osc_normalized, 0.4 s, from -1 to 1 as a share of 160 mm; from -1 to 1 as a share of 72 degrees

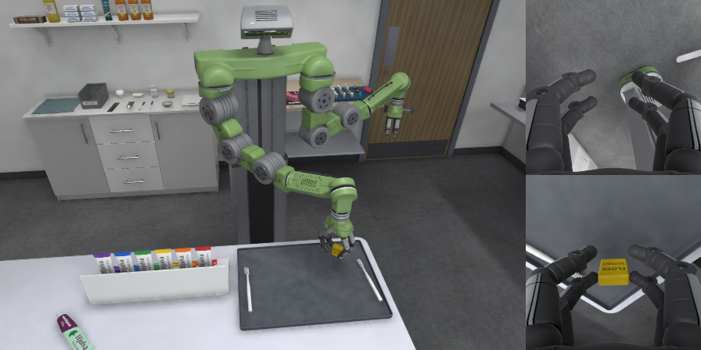R 552 112 80, 1 0 -100, -83 -56 -1, 35, tips 19 -26 147, 18 25 147, -18 27 147, -18 -27 147. L -15 649 186, 0 0 -100, 86 -51 0, 40, tips 18 28 147, 18 -28 147, -18 -28 146, -18 28 147. Base. Camera 1390 -365 1005, -81 21 -55, 26 97 -1

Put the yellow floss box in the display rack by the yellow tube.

[-0.054, -0.638, 0.175, -0.018, -0.013, -0.216, 0.44, 0.000, 0.000, 0.000, 0.000, 0.000, 0.000, 0.000, -0.006, 0.002, 0.000, 0.000, 0.000, 0.000, -0.003, 0.002, 0.000, 0.000, 0.000, 0.37, 0.000, 0.000, 0.000, 0.000, 0.000, 0.000, 0.000, 0.000, 0.000, 0.000, 0.000, 0.000, 0.000, 0.000, 0.000]
